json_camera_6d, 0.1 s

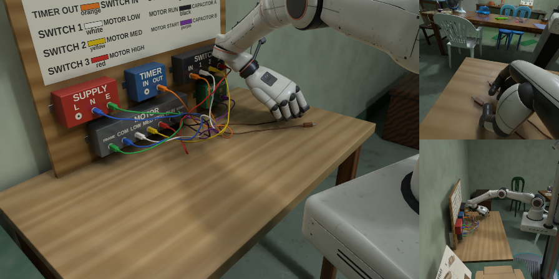R 260 -83 1126, 40 61 68, 64 34 -69, 10, tips 24 44 155, 25 90 156, 9 62 105, -14 57 94, -30 55 85. Base. Camera 497, -4 -88 -48
{"arm": {"position": [0.260, -0.083, 1.126], "rotation": [0.655, -0.712, 0.253, 0.639, 0.342, -0.690], "gripper": 0.010, "thumb": [0.024, 0.044, 0.155], "index": [0.025, 0.090, 0.156], "middle": [0.009, 0.062, 0.105], "ring": [-0.014, 0.057, 0.094], "little": [-0.030, 0.055, 0.085]}, "base": [0.000, 0.000, 0.000]}

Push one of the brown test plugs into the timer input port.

{"arm": {"position": [0.261, -0.083, 1.127], "rotation": [0.649, -0.715, 0.259, 0.645, 0.338, -0.685], "gripper": 0.010, "thumb": [0.024, 0.044, 0.155], "index": [0.025, 0.089, 0.157], "middle": [0.009, 0.062, 0.106], "ring": [-0.014, 0.057, 0.094], "little": [-0.030, 0.055, 0.085]}, "base": [0.000, 0.000, 0.000]}
